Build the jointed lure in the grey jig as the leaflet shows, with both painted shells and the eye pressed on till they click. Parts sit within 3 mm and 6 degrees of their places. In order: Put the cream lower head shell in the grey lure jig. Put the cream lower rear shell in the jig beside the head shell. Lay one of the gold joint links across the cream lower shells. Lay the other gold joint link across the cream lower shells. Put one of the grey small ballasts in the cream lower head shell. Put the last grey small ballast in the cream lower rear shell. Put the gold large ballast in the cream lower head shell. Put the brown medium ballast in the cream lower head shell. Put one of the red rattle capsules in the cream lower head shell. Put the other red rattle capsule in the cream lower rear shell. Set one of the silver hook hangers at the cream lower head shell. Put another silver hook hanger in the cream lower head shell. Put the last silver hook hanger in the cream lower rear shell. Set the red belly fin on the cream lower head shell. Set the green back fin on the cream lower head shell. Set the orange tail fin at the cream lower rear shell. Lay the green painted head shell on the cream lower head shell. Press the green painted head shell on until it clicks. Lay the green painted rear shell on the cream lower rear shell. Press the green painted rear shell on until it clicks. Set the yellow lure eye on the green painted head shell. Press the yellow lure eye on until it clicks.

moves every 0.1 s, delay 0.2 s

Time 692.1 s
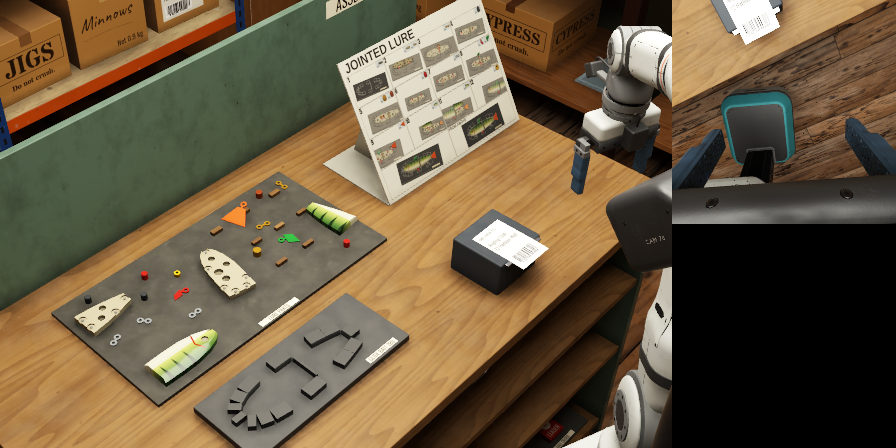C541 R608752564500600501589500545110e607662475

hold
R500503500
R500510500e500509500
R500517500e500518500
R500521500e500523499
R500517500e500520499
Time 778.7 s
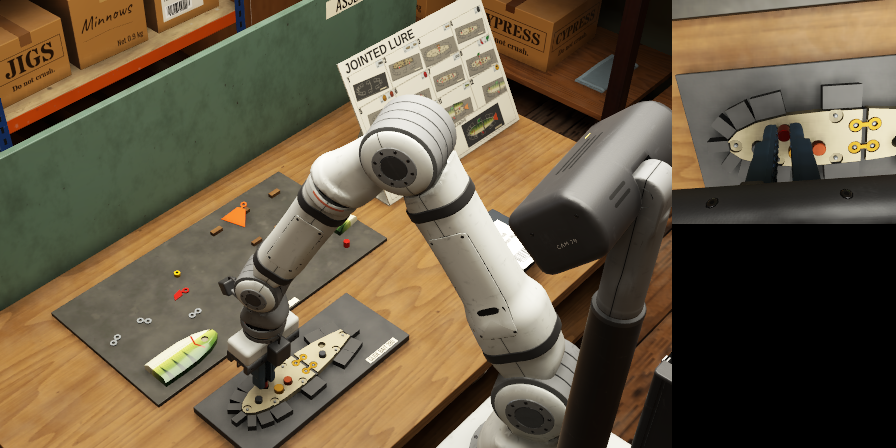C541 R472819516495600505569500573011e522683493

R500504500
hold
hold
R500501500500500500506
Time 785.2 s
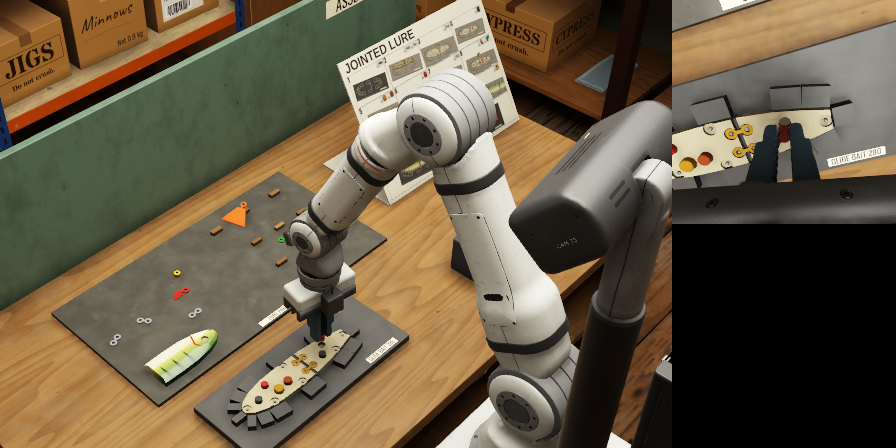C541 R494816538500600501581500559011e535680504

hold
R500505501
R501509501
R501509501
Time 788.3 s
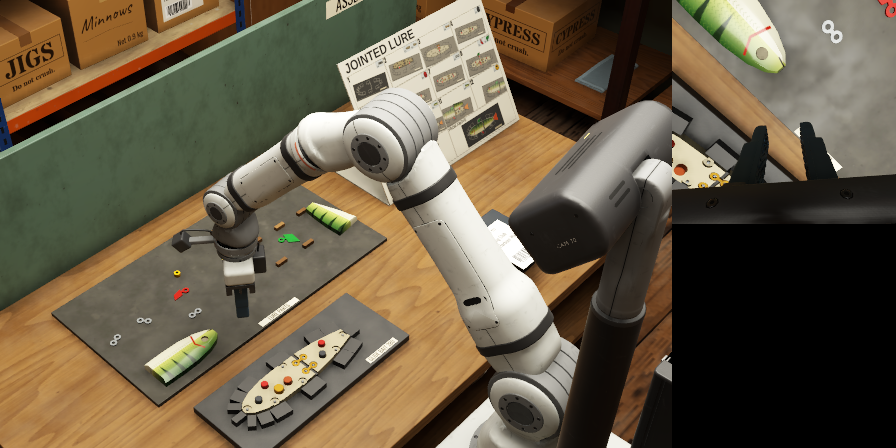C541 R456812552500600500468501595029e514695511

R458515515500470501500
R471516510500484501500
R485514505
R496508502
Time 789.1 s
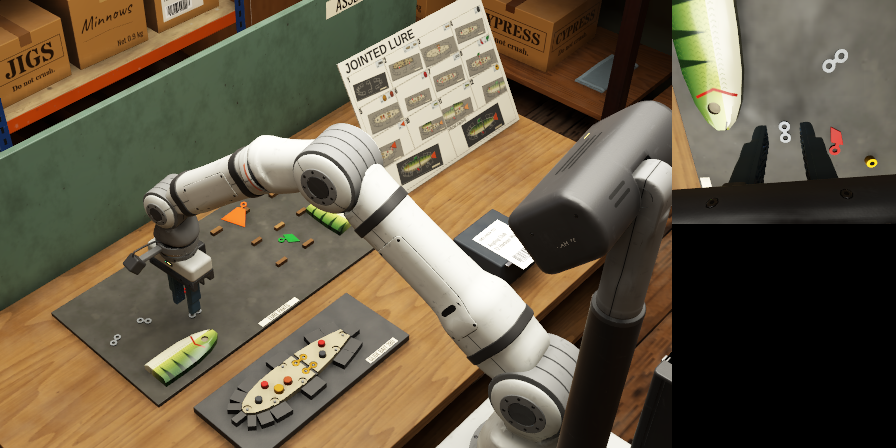C541 R436820558500600500425500566029e502710516

R501514500
R501518500
R500515500
R500510500
R500506500
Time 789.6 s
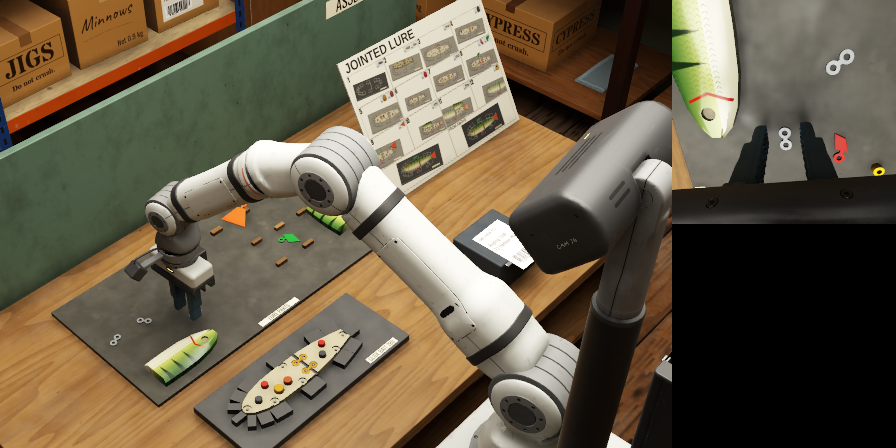C541 R436825558500600500425500566029e500713518

R500503500
hold
R500500500
R500500500500500500481
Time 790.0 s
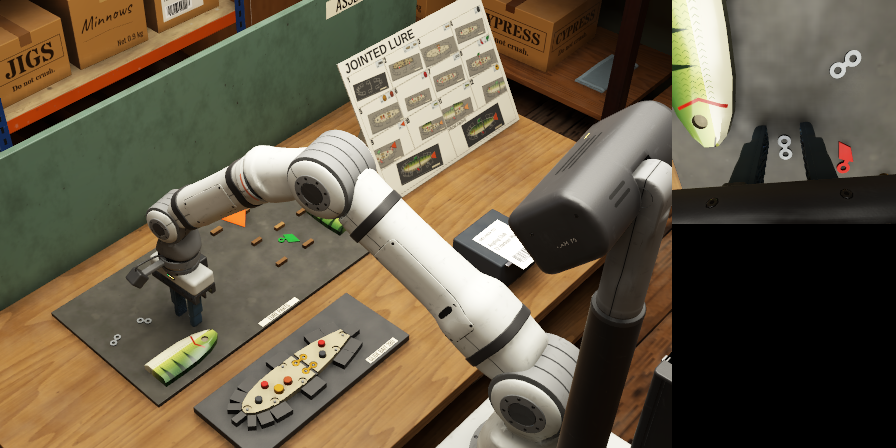C541 R436828558500600500425500566029e500714518

hold
hold
hold
hold
hold
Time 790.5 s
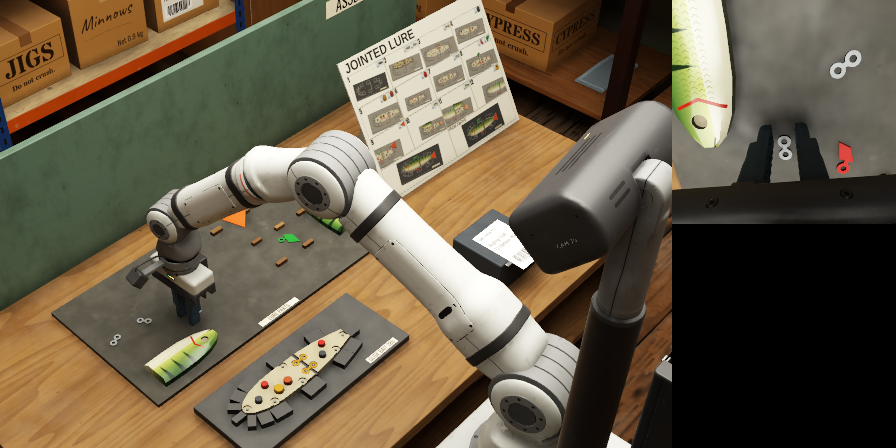C541 R436828558500600500425500566012e500714518

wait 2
R500492500
R501483498
R505471489
R511466476
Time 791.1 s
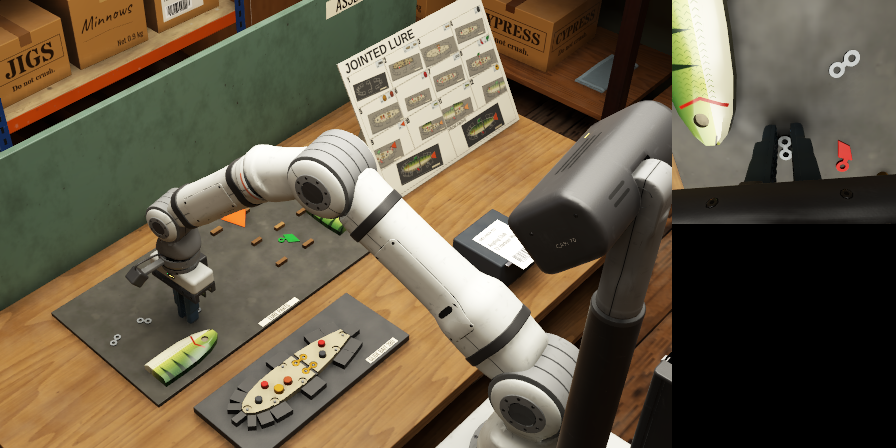C541 R436825558500600500425500566012e501712517

R519469458
R526479443500501500500
R529489434
R530496432500501500500
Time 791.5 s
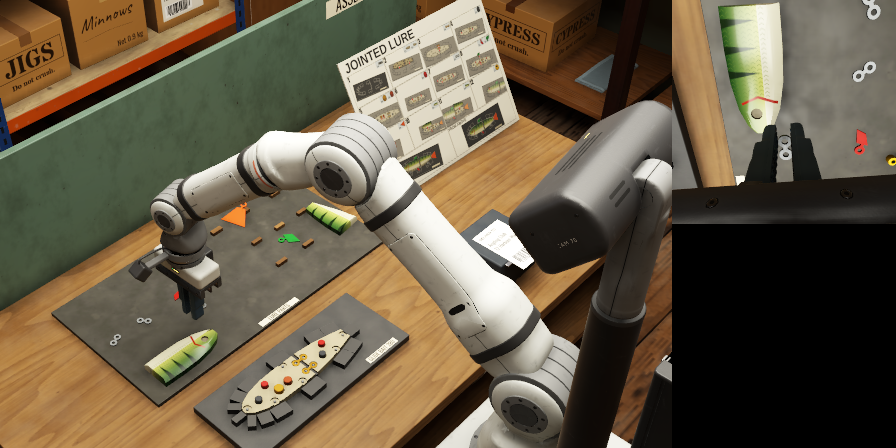C541 R443813543500600500425500566012e508698507

R530501432
R530504434499501499500
R526507441499501499500
R521511452
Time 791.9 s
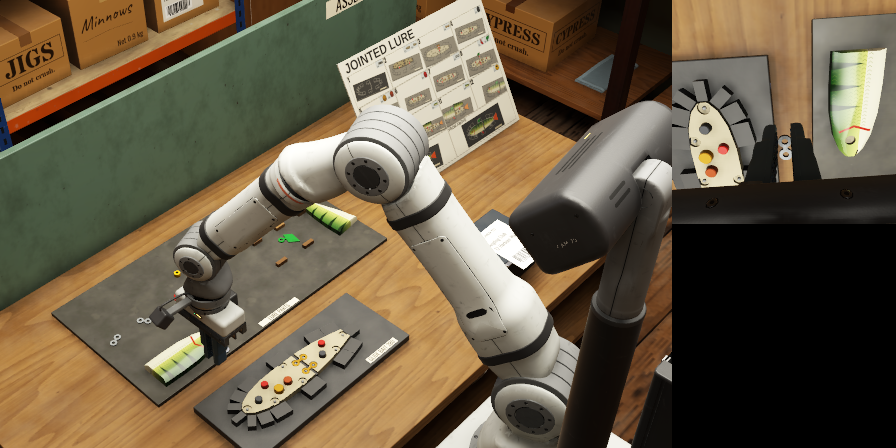C541 R455812515500600501426499567012e517686493

R514513469
R508513484
R503509494
hold
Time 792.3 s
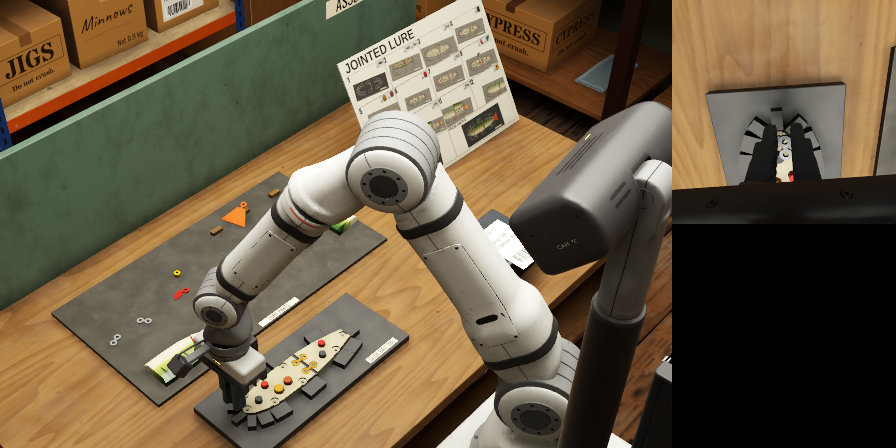C541 R462817501500600500426500567012e517685487

hold
hold
R500505500
R499509499
R499509499
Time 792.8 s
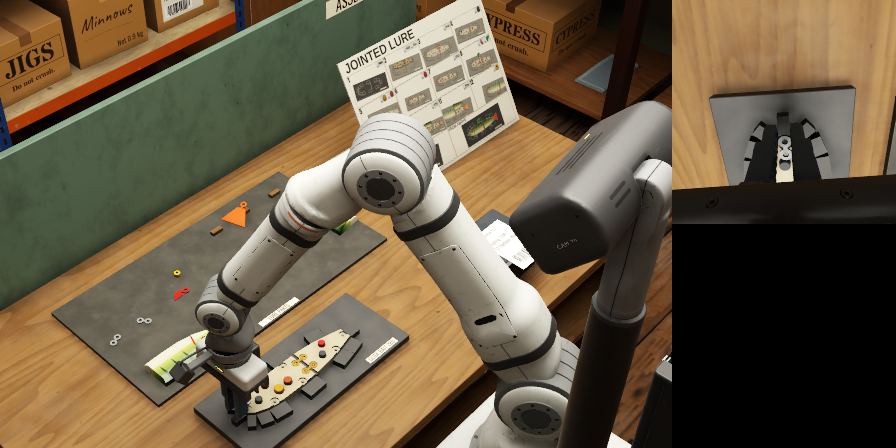C541 R462818500500600500426500567012e516685487

R499505499
R500504500
R501503500
R500502500
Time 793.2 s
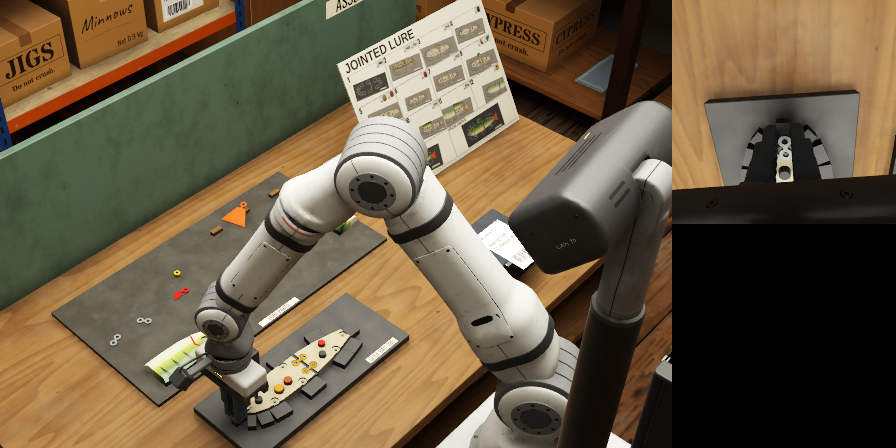C541 R462821500500600500426500567012e514687487

R500501500
R500501500
hold
hold
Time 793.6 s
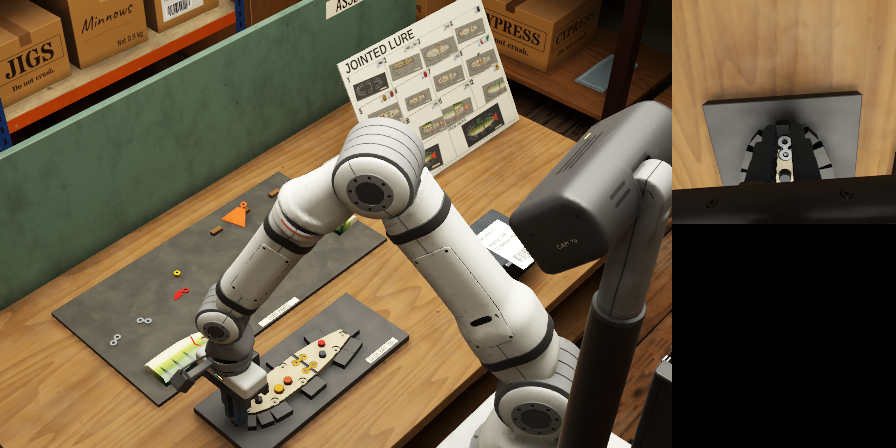C541 R462822500500600500426500567012e514687487

R500500500500500500506
hold
hold
hold
R500498500
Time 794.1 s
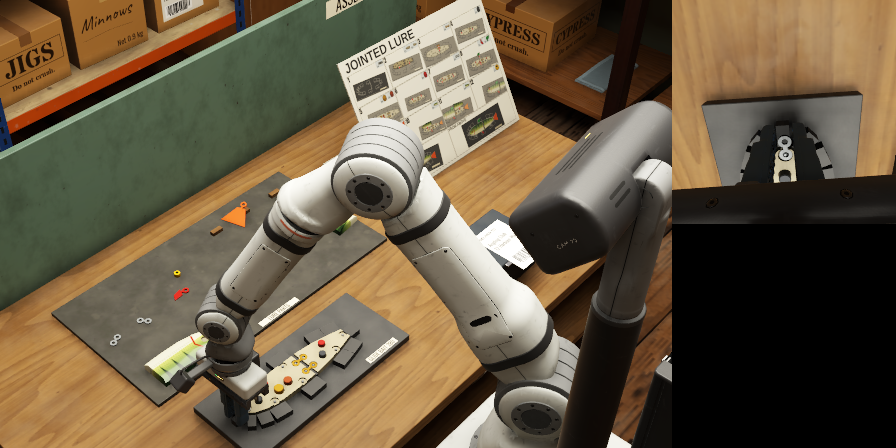C541 R462823500500600500426500567018e514687487

R500493500
R499486501500500500511
R491481507
R480479515500498500500
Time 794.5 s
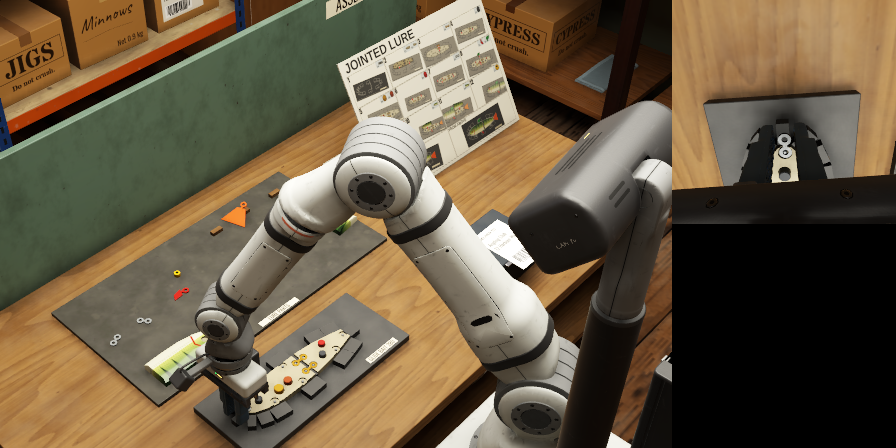C541 R462820500500600500426500567027e516686487

R465482526500495500500
R453487534500492500500
R447493539500490500500
R445496540500489500500
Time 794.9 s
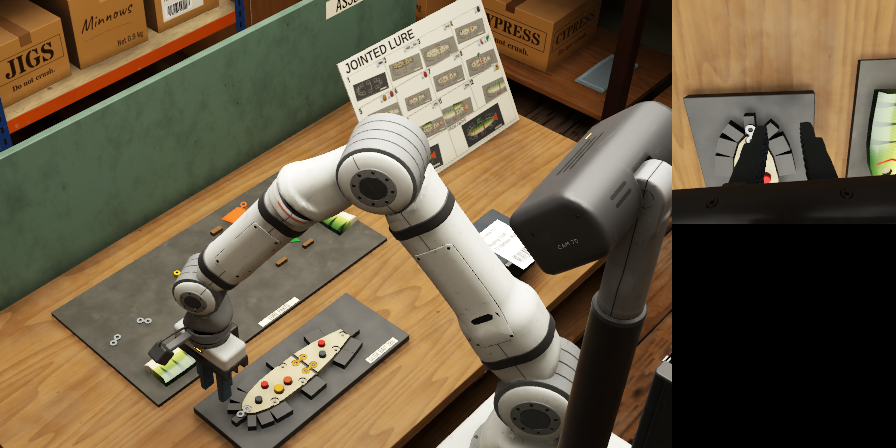C541 R448812510500600500422500563029e513689490

R445499540500489500500
R445501540500489501500
R446504540501490501500
R448507538501490501500
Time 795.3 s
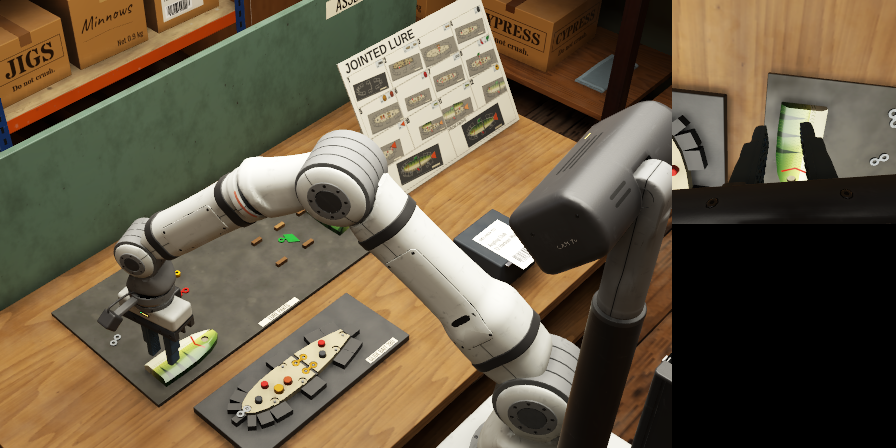C541 R426812526501600499413501549029e500703499

R455512532500493501500
R465515526500496501500
R478515516
R489513507
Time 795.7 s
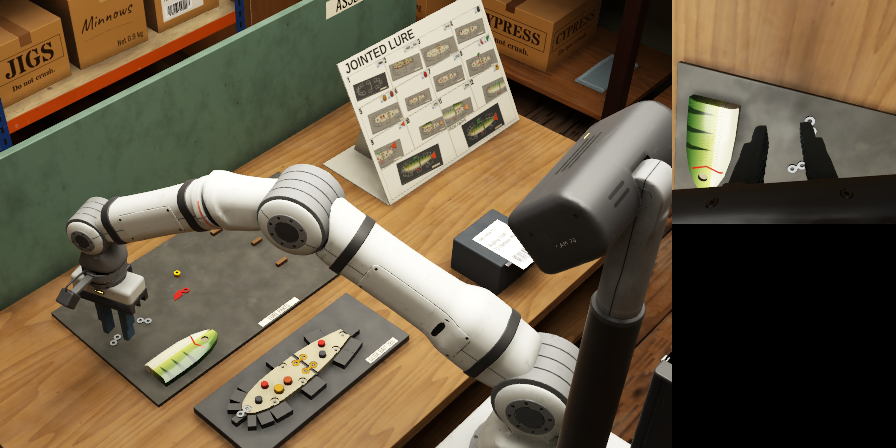C541 R407816539501600499408501540029e488723507

R496508502
hold
hold
hold
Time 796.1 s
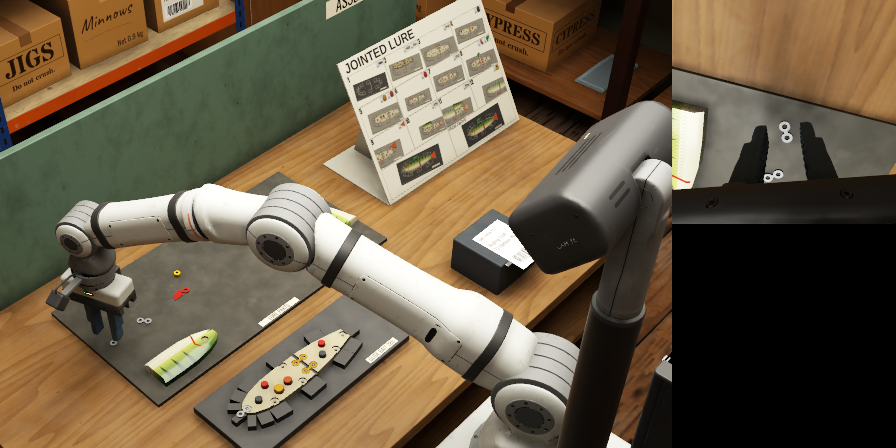C541 R404820541500600500408500540029e485729508

R501507500
R501514500
R501518500
R500515500
R500511500
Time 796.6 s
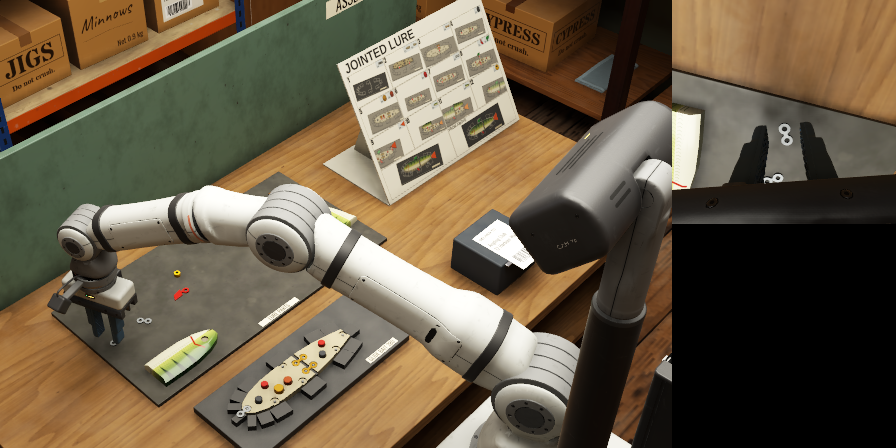C541 R404823541500600500408500540029e485731508

R500506500
R500503500
hold
R500500500500500500481
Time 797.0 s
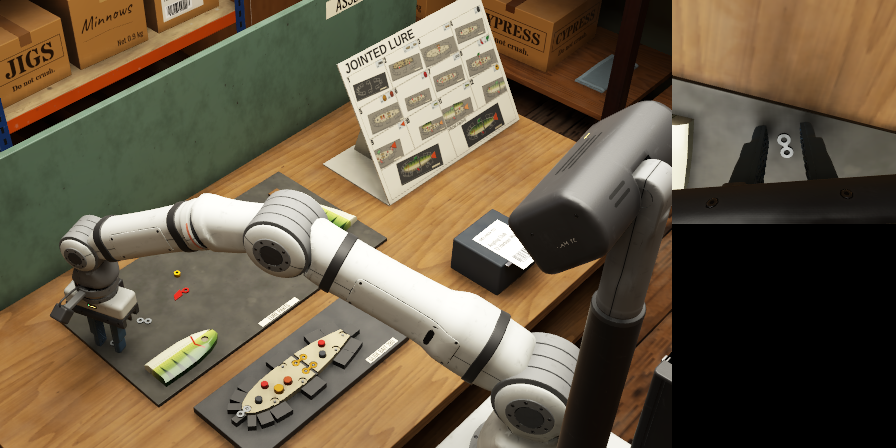C541 R404828542500600500408500540029e484733509

hold
hold
hold
hold
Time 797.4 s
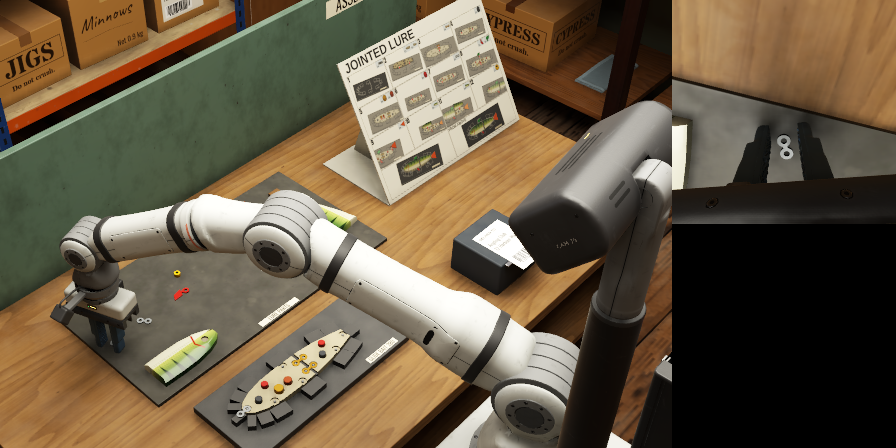C541 R404828542500600500408500540015e484733509

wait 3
R500493499
R502485499
R509475496500498500500
R518469491500494500500
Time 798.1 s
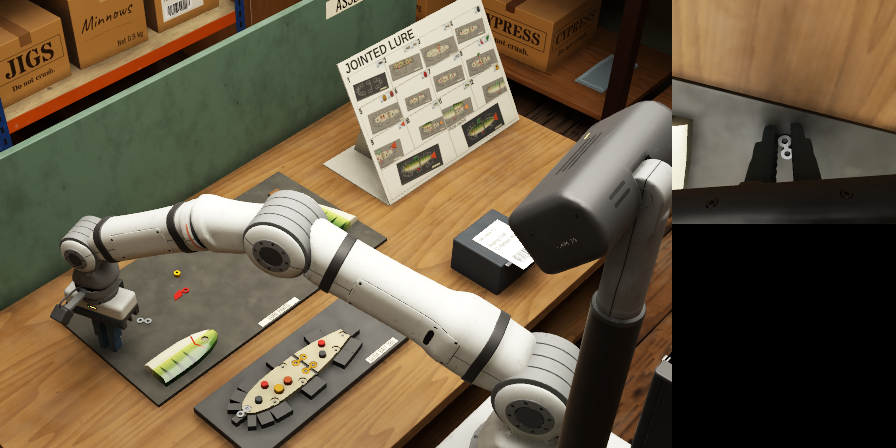C541 R404826541500600500408500540012e485731508

R534470482500486500500
R548477475500478500500
R558485471500472500500
R561491470500470499500
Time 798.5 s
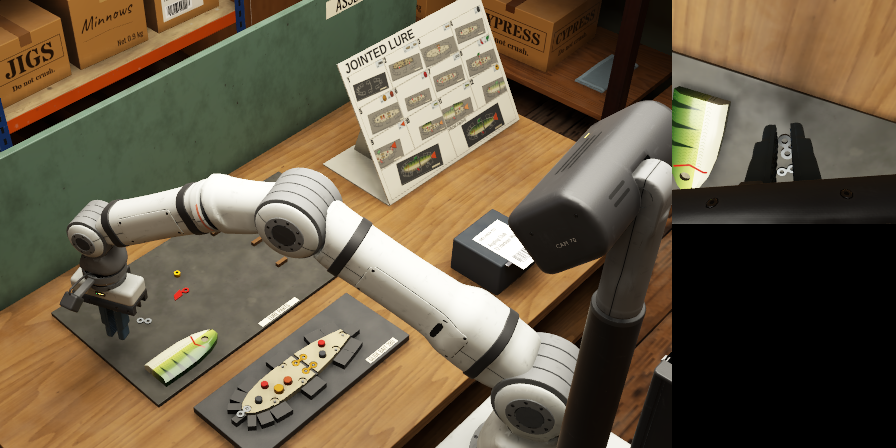C541 R414815536500600500404500527012e494711504

R562496469499469499500
R562499469499469499500
R562500469500469499500
R561501468500469500500
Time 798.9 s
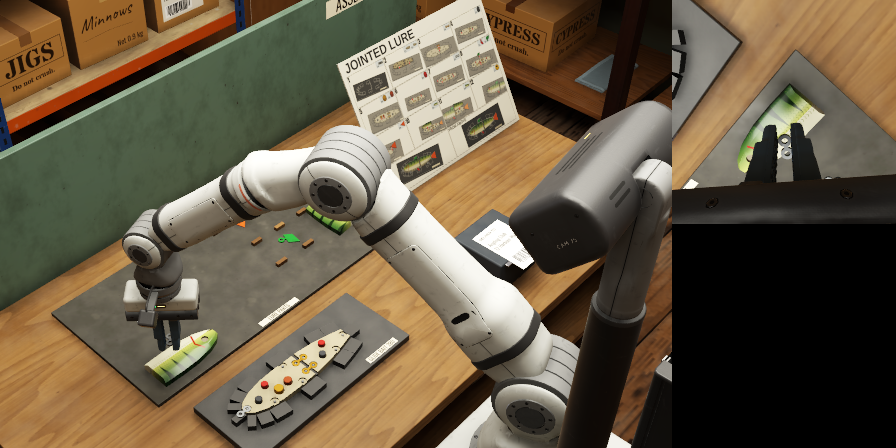C541 R439812524500600500401500485012e510693497

R561504469499470500500
R559506471499473499500
R551509475500481499500
R540511479500490499500
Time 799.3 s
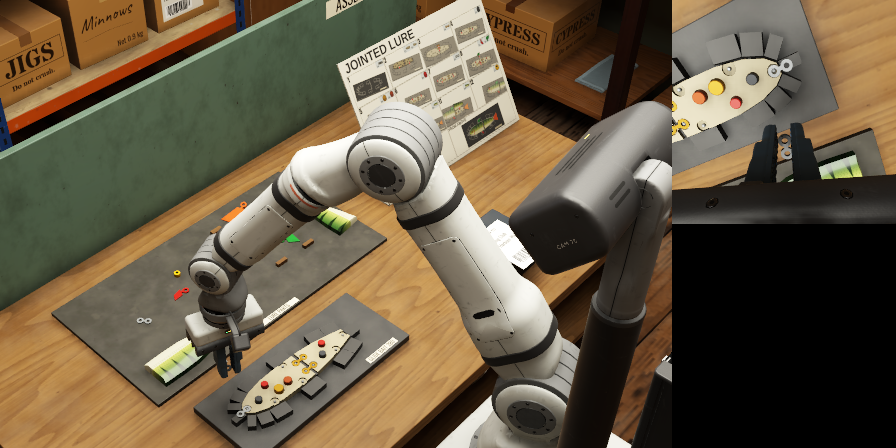C541 R465813512499600500416499445012e523682490

R526512487500496499500
R513511494
R505507498
hold
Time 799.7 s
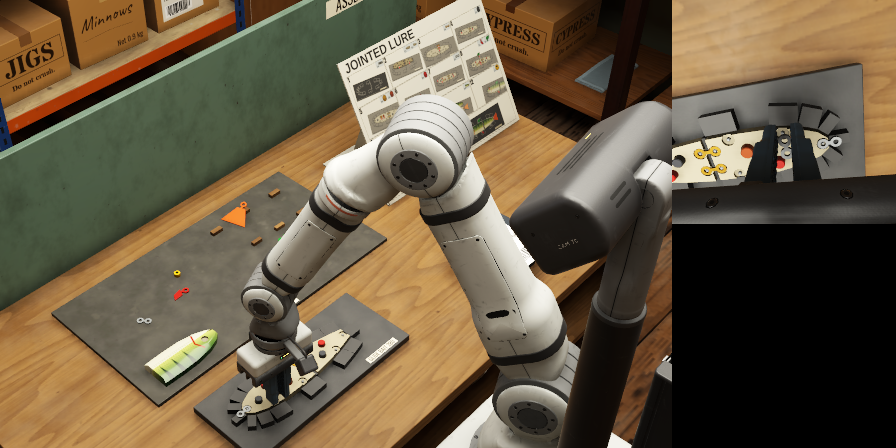C541 R479817505500600501425500434012e527680488

hold
hold
R499505500
R499509500
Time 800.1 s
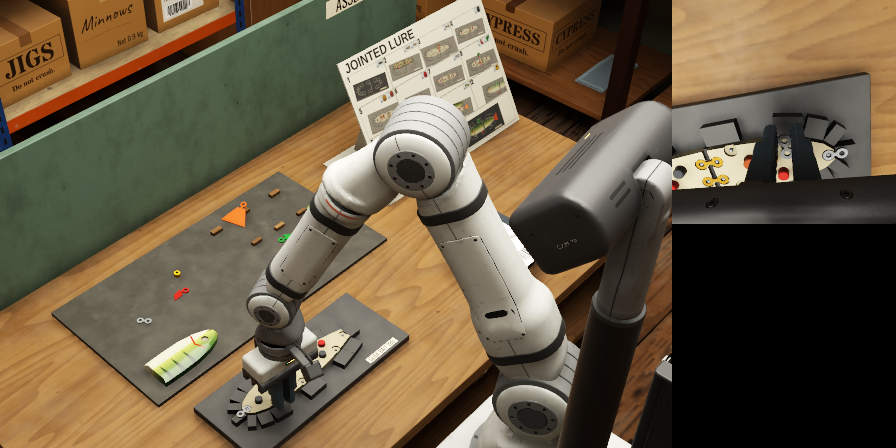C541 R480818504500600500425500434012e526680488

R500509500
R500505500
R501503500
R500503500
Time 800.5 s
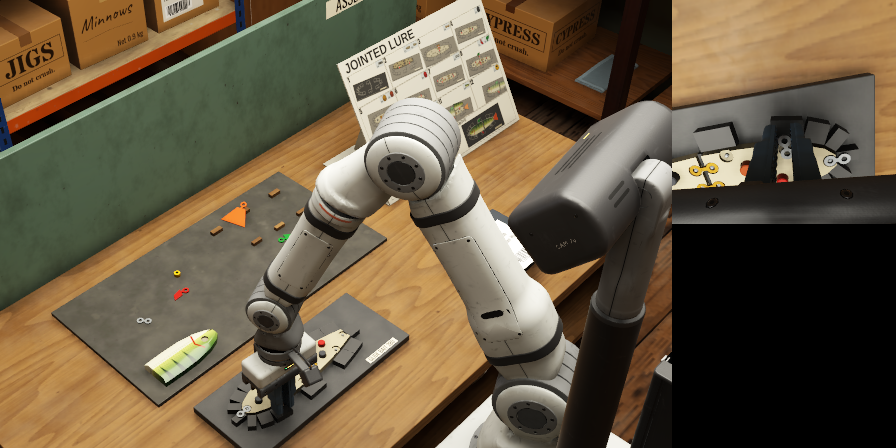C541 R480821504500600500425501434012e524681489

R500503500
hold
hold
R500500500
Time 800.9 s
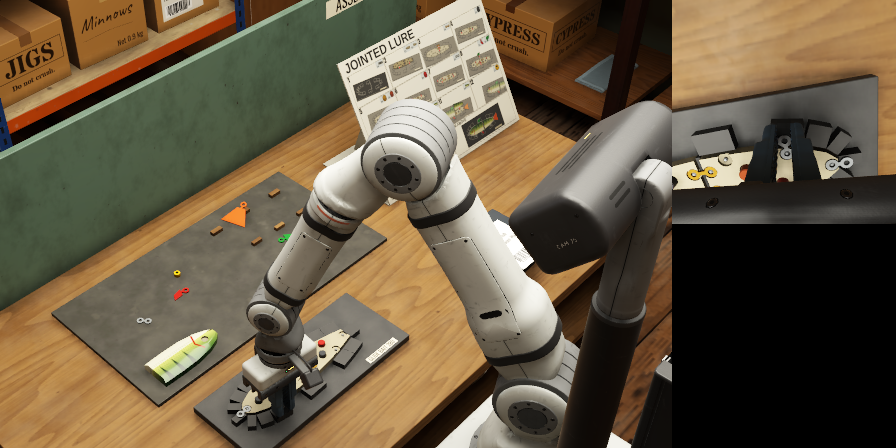C541 R480822504500600500425501434012e523682489

hold
hold
R500500500500500500506
hold
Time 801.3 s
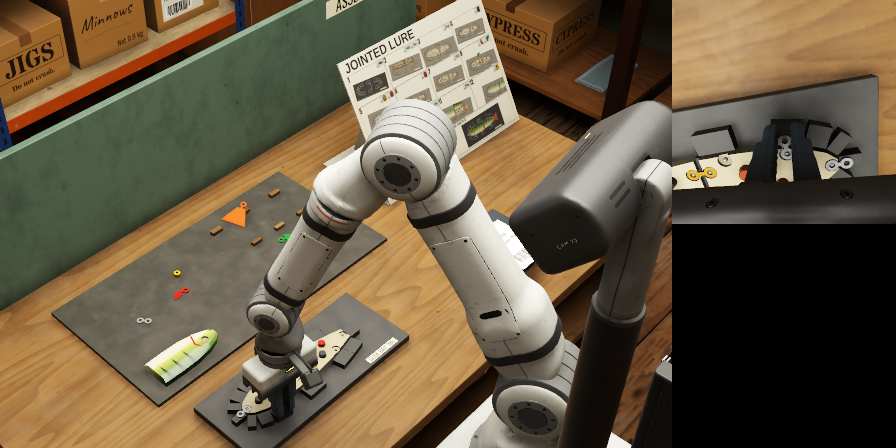C541 R480822504500600500425501434012e523682489

hold
hold
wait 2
R500496500
R500488500
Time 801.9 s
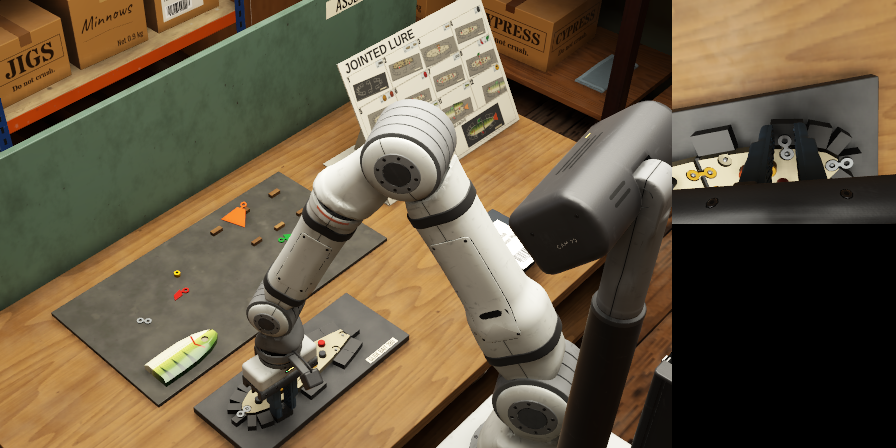C541 R480822504500600500425501434018e523682489

R494482505500503501511
R485479514500509500500
R474481524500520500500
R466487529500533500500
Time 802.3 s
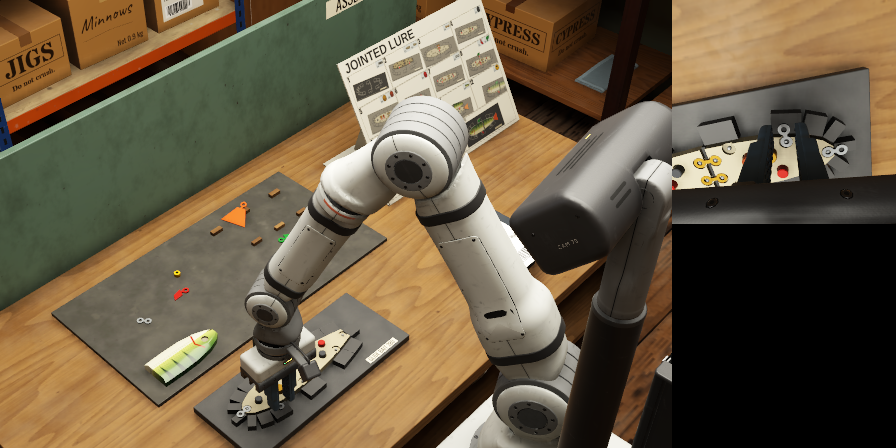C541 R477816507500600500421500438028e526680489

R463492531500543500500
R463495532500547500500
R463497533500548500500
R463498532501548500500
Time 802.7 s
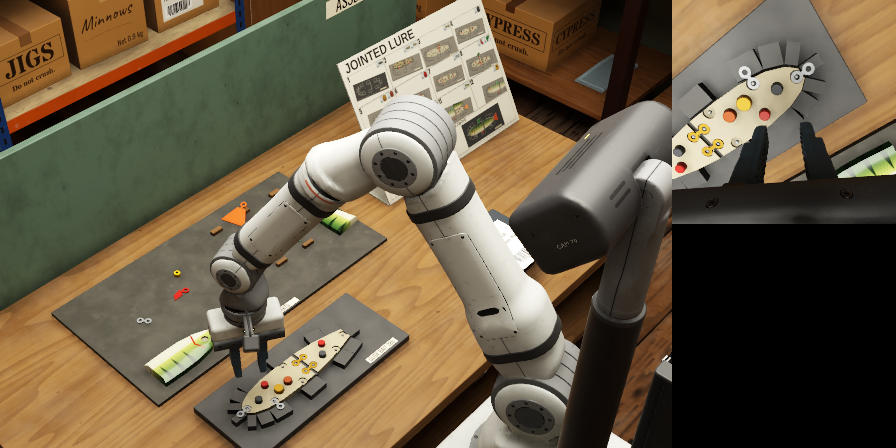C541 R462812519500600500401500489029e521684494

R463499532501547500500
R463499532501547500500
R464500532501548500500
R463501532501548500500
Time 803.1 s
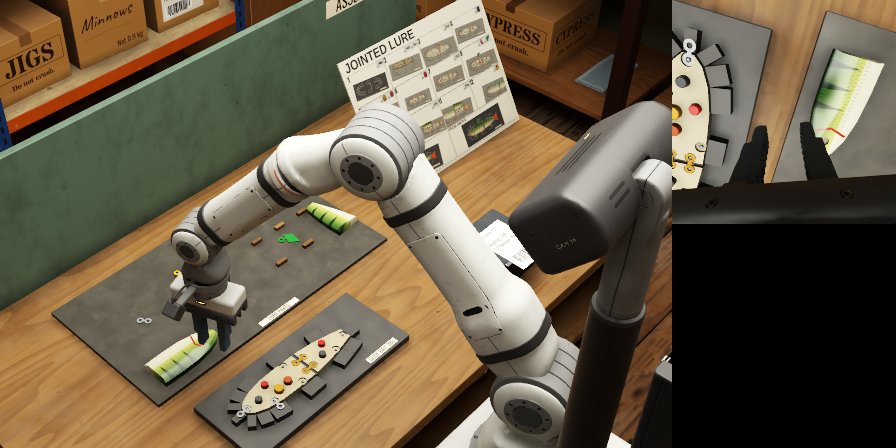C541 R447812532500600500416500554029e512693501

R463503532500547500500
R463504532500547501500
R464508532501542501500
R465512531501531500500
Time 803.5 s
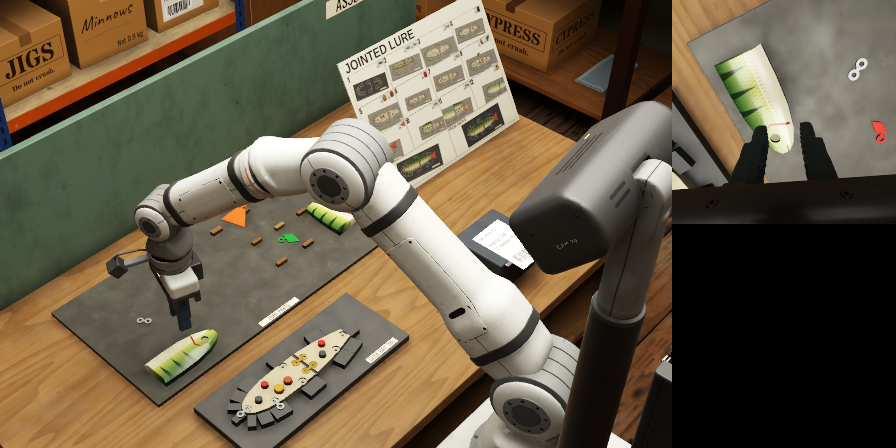C541 R432813546500600499468501595029e502705509

R472515525501518500500
R482515515
R493510506500502501500
hold
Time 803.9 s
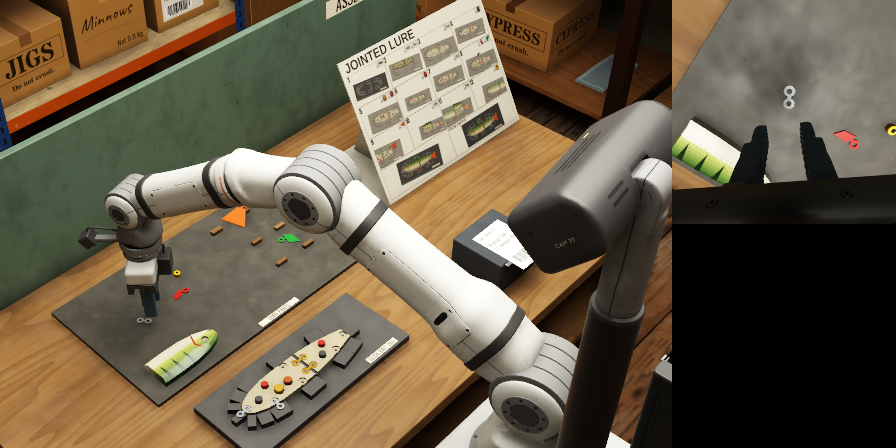C541 R420819556501600500498500600029e494719515

R500501500
hold
hold
hold
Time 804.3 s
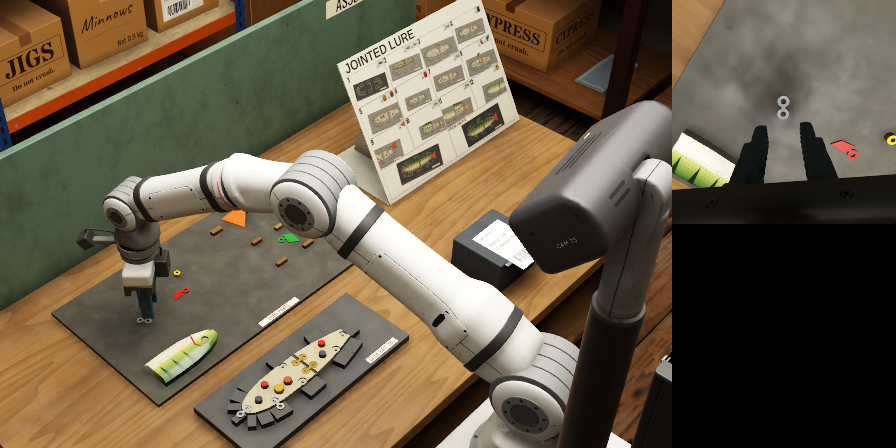C541 R420820556500600500499500600029e494720515

R500507500
R500514500500499500500
R500518500
R500515500
R500510500
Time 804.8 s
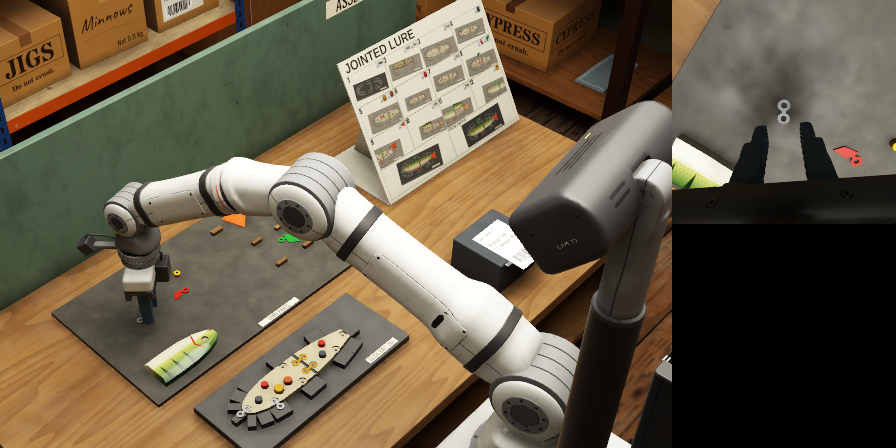C541 R420824556500600500498500600029e493723516

R500506500
R501503500
hold
R500500500
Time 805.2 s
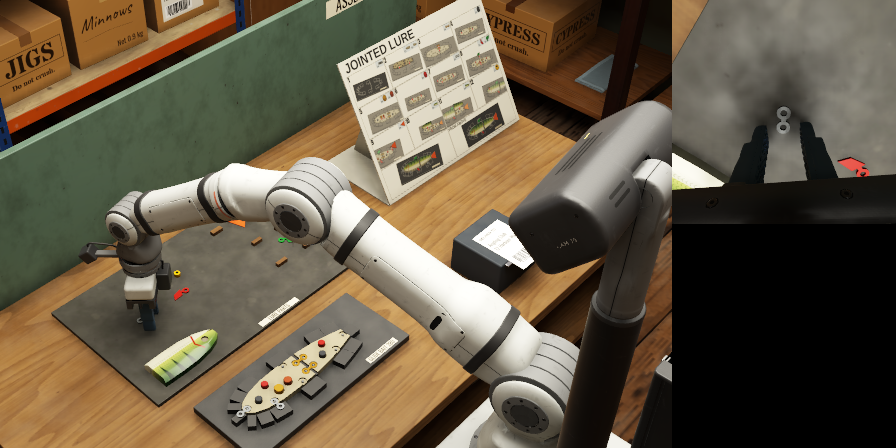C541 R420827556500600500498500600029e492724516

R500500500500500500481
hold
hold
R500500500
hold
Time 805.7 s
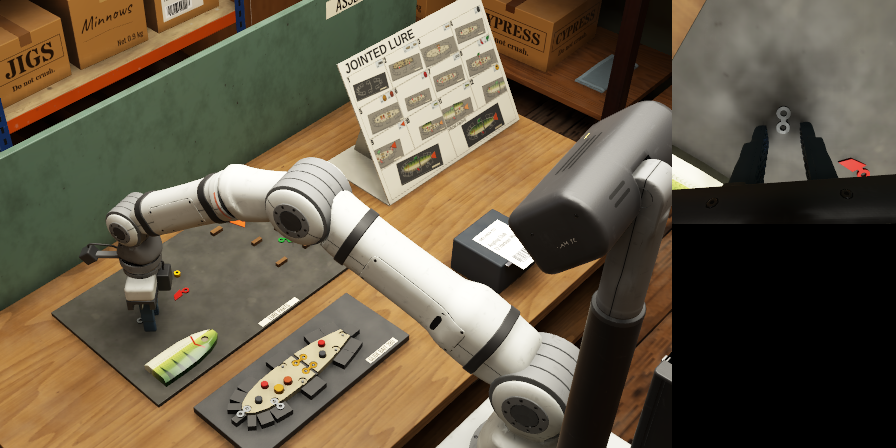C541 R420828556500600500498500600020e492724517

hold
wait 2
R500493500
R502484499
R510473497500501500500
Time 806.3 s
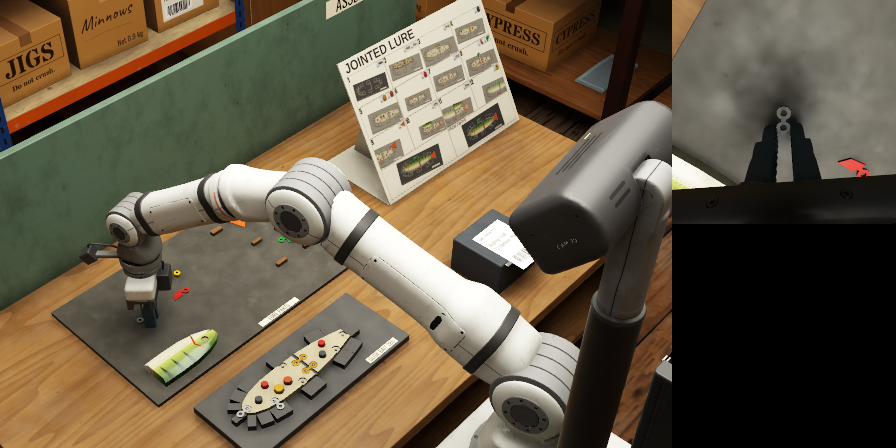C541 R420827556500600500498500600012e492724516

R522468494500504500500
R540471489500509500500
R555478484500513500500
R565486481500516500500
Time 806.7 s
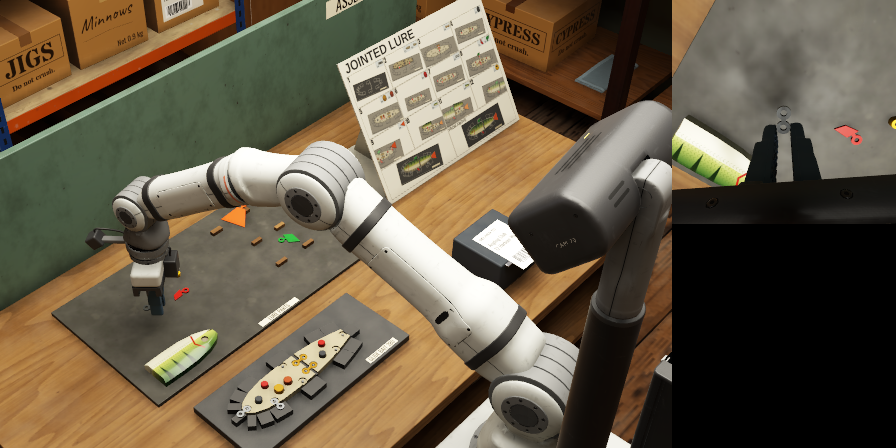C541 R428816554500600500504500600012e499711514

R567492480500518499500
R568497480500518499500
R568499480500518499500
R569500480500518499500
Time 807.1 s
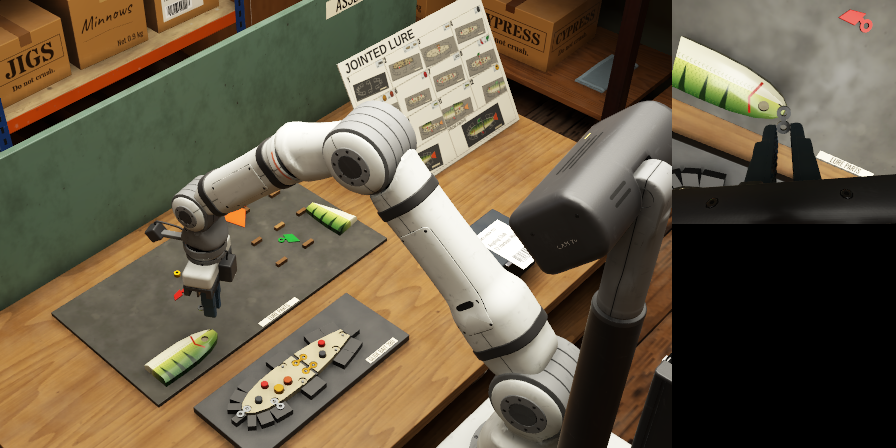C541 R455812546499600500527500596012e516692508

R568501480500518499500
R568503481500518500500
R566506481500516500500
R557509483499511499500
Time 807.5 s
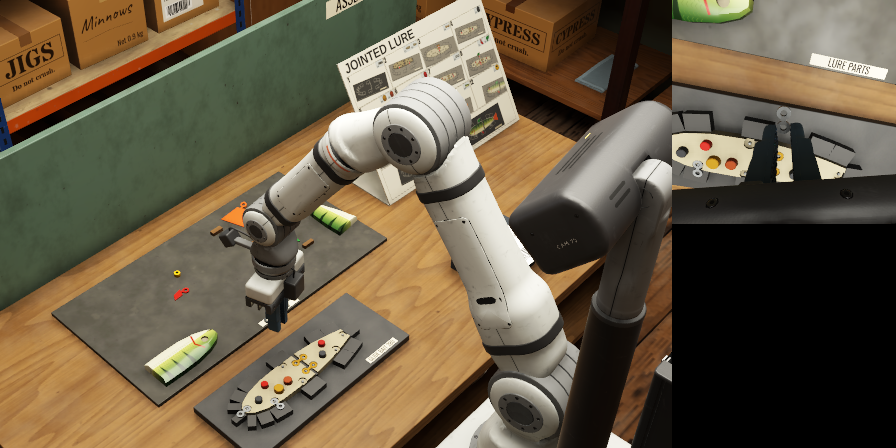C541 R483812538499600501551500586012e531681502

R545511487499506499500
R529512492500503499500
R516511496
R506507498
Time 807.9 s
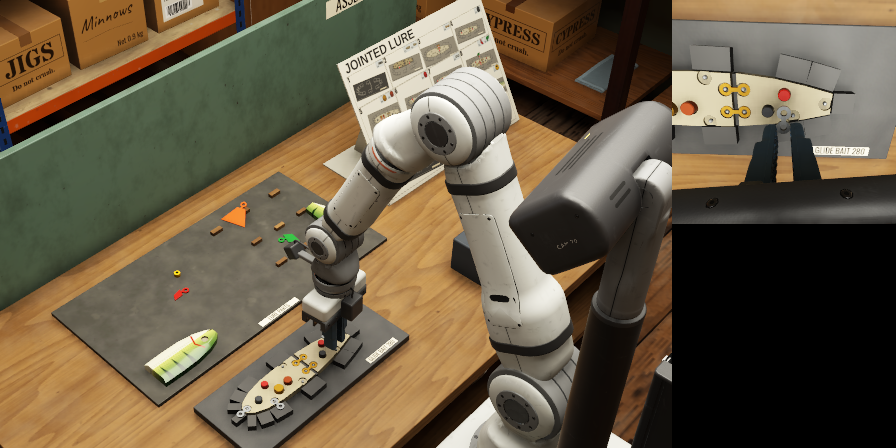C541 R503816533500600500560500580012e539677501

hold
hold
hold
R499505501
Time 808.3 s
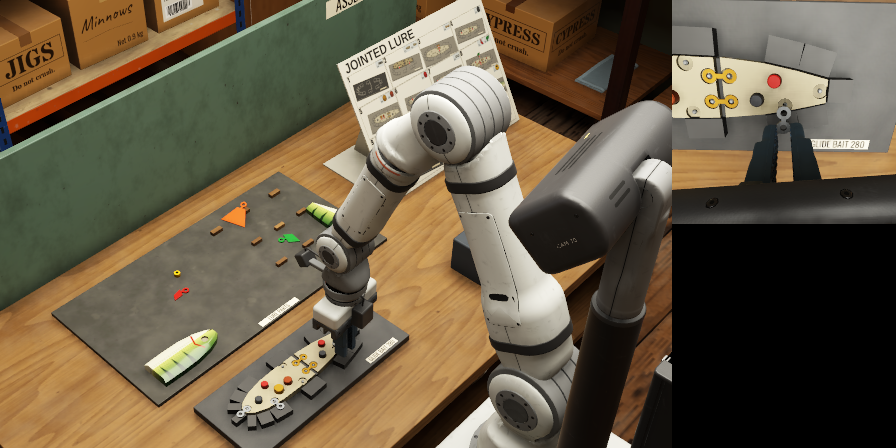C541 R504818532500600500560500580012e539678502

R500510502
R500510502
R500506501
R500503500
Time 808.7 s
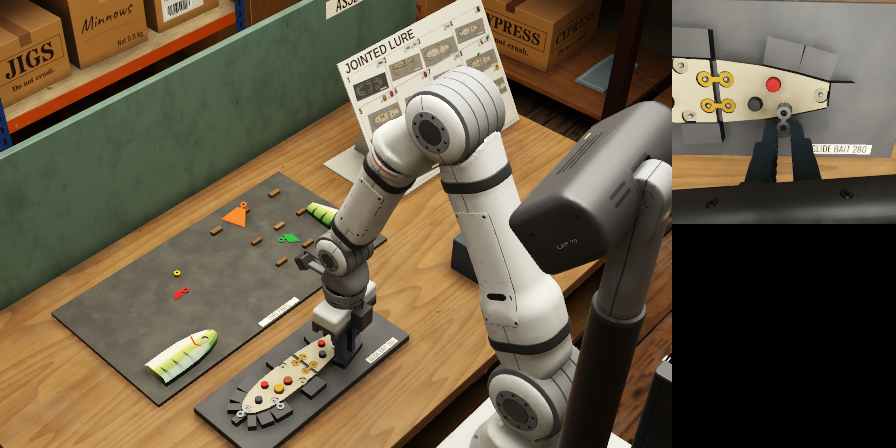C541 R504821533500600500560500580012e536679504

R500503500
hold
R500501500
R500501500
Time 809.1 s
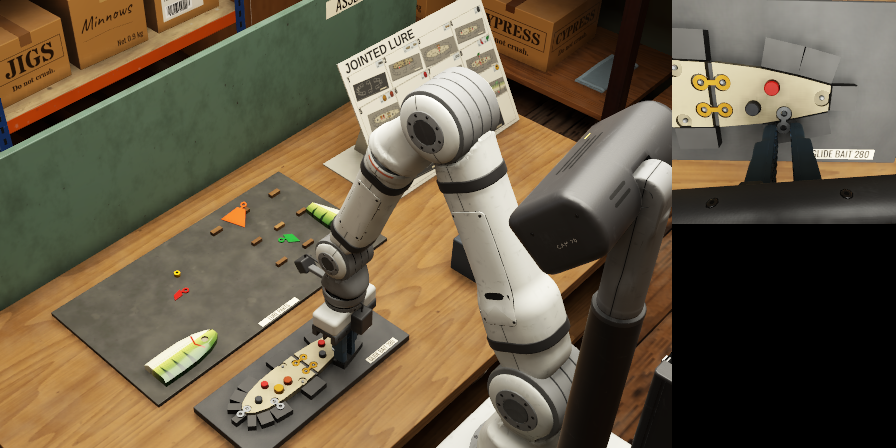C541 R504822533500600500560500580012e536680505

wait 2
R500498500
R500495500
R500491500
R500490500
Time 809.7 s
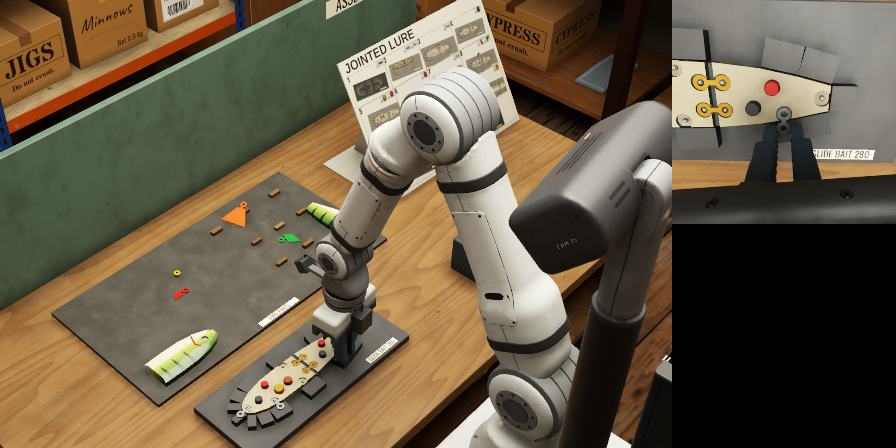C541 R504821533500600500560500580012e536680504

R500492500
R500495500
hold
hold
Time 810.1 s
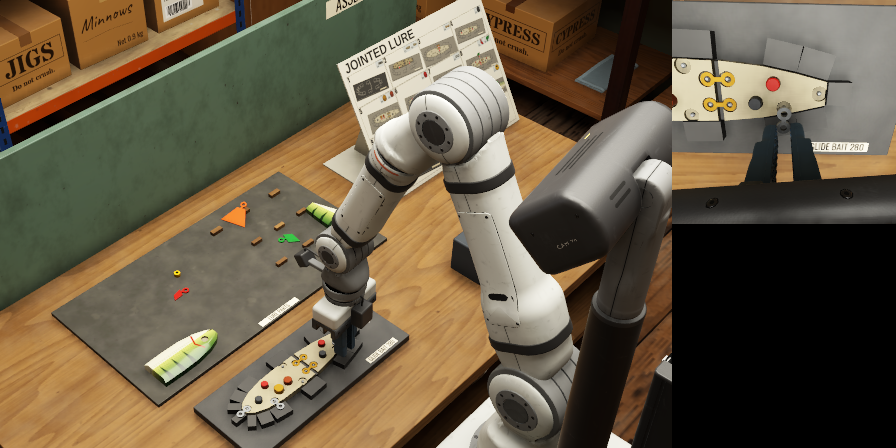C541 R504818533500600500560500580012e538678502

hold
R501505500500498500500
R501509499500497500500
R501510499
R500507500
